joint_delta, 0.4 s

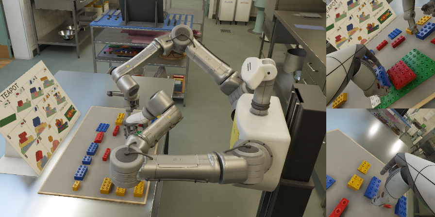R joints 121 46 -123 88 -78 88 -46, 616 -222 906, -1 0 -100, 11 -99 0, 45, tips 12 9 134, 16 92 136, 7 47 80, -11 43 72. L joints 86 38 -68 132 58 -103 104, 534 -17 918, 1 0 -100, -100 4 -1, 38, tips 12 -13 134, 16 -87 135, 7 -48 68, -11 -47 60. Torso joints 549. Base. Camera 242 1046 1702, 14 -85 -50, -98 -18 3

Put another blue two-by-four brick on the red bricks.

R505498493500505496497500t500500500i500500500m500501500r500500501 L555472448483533495600485t501483498i501517498m500500500r500500500 T498 B500500500
